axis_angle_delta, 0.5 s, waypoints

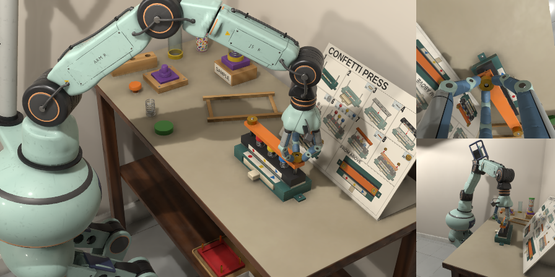R 440 -392 907, 0 1 -100, -53 85 0, 22, tips 0 -18 146, 18 10 146, -15 9 147. Camera -411 -1371 1895, 42 69 -59, 86 -52 0

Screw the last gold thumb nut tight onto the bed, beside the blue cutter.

position: -0.1 -0.2 -0.1; rotation: 0.00 0.00 -1.00 63.2; gripper: 0.7; thumb: 0.0 1.2 -0.5; index: -1.4 -0.7 -0.7; middle: 1.5 -1.0 -0.8
